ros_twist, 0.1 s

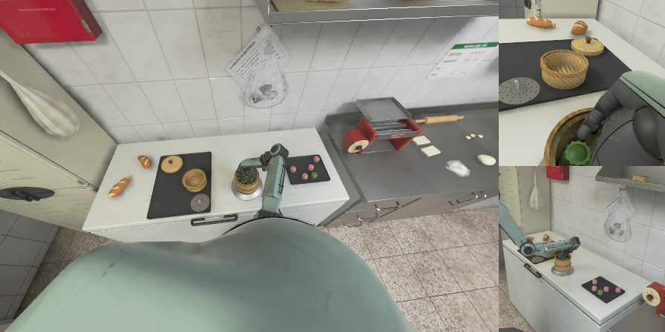R 490 258 119, -46 6 -88, 12 99 0, 22, tips 19 28 148, 20 85 150, 8 53 85, -13 48 79. Base. Head 26 56. Camera 94 31 927, 50 25 -83, 44 -90 0

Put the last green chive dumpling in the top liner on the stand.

twist: {linear: {x: 0.017, y: -0.025, z: 0.170}, angular: {x: 0.02, y: -0.04, z: -0.09}}
gripper: {position: 0.022}
thumb: {thumb_x: 0.000, thumb_y: 0.000, thumb_z: 0.000}
index: {index_x: 0.000, index_y: 0.000, index_z: 0.000}
middle: {middle_x: 0.000, middle_y: 0.000, middle_z: 0.000}
ring: {ring_x: 0.000, ring_y: 0.000, ring_z: 0.000}
cmd_vel: {linear: {x: 0.000, y: 0.000}, angular: {z: 0.00}}
head: {pan: 0.00, tilt: 0.00}
